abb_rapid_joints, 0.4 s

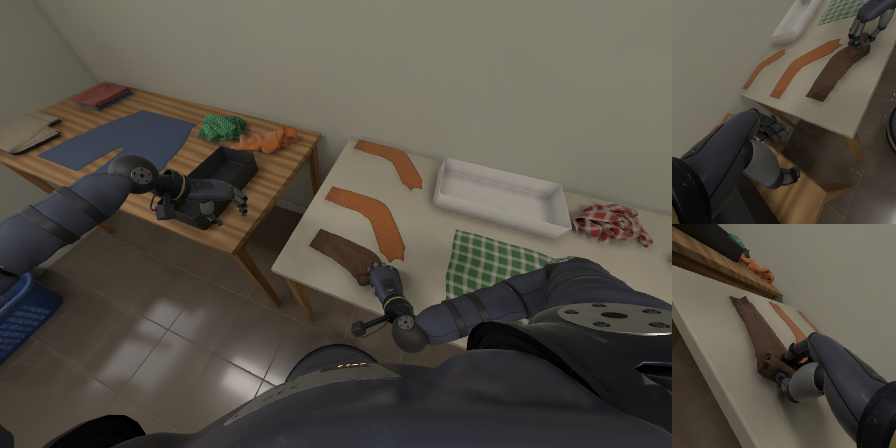R joints 29 51 -103 127 -40 -85 107, 339 -172 822, 38 -2 -92, 92 -4 38, 4, tips 16 42 121, 21 61 124, 4 62 124, -13 61 121, -28 63 109. L joints 67 54 -75 95 96 -55 -33, 541 191 977, -1 0 -100, -39 92 0, 50, tips 15 -14 124, 21 -79 126, 4 -79 125, -13 -79 122, -28 -82 109. Torso joints 768. Base. Head -12 55. Camera 120 -15 1468, 56 -12 -82, -21 -98 0
T_ROB_R: MoveAbsJ [28.8,51.4,-102.7,126.6,-39.9,-85.3,107.0], vmax, fine, tool0;
T_ROB_R: g_MoveTo 4.3;
T_ROB_R: Set_thumb [15.8,42.3,120.6];
T_ROB_R: Set_index [21.1,61.2,124.1];
T_ROB_R: Set_middle [4.2,62.0,124.1];
T_ROB_R: Set_ring [-12.7,61.0,121.4];
T_ROB_R: Set_little [-27.5,62.9,109.4];
T_ROB_L: MoveAbsJ [67.2,53.6,-75.4,95.4,95.8,-55.0,-32.9], vmax, fine, tool0;
T_ROB_L: g_MoveTo 50.2;
T_ROB_L: Set_thumb [15.3,-14.0,124.3];
T_ROB_L: Set_index [21.2,-79.4,125.7];
T_ROB_L: Set_middle [3.8,-79.1,125.5];
T_ROB_L: Set_ring [-12.6,-79.5,121.6];
T_ROB_L: Set_little [-28.0,-81.9,109.5];
Set_torso [767.9];
Set_base [0.0,0.0,0.0];
Set_head [-12.0,55.1];

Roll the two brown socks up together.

T_ROB_R: MoveAbsJ [27.6,49.9,-104.9,123.1,-48.1,-87.6,110.3], vmax, fine, tool0;
T_ROB_R: g_MoveTo 0.0;
T_ROB_R: Set_thumb [19.7,67.6,107.1];
T_ROB_R: Set_index [19.9,42.4,116.9];
T_ROB_R: Set_middle [4.5,52.6,121.1];
T_ROB_R: Set_ring [-12.7,56.6,121.5];
T_ROB_R: Set_little [-27.6,58.9,109.4];
T_ROB_L: MoveAbsJ [67.3,53.5,-75.4,95.4,95.8,-55.1,-32.8], vmax, fine, tool0;
T_ROB_L: g_MoveTo 50.5;
T_ROB_L: Set_thumb [15.2,-14.0,124.3];
T_ROB_L: Set_index [21.2,-79.6,125.7];
T_ROB_L: Set_middle [3.8,-79.0,125.4];
T_ROB_L: Set_little [-28.0,-82.1,109.4];
Set_base [0.1,0.0,0.0];
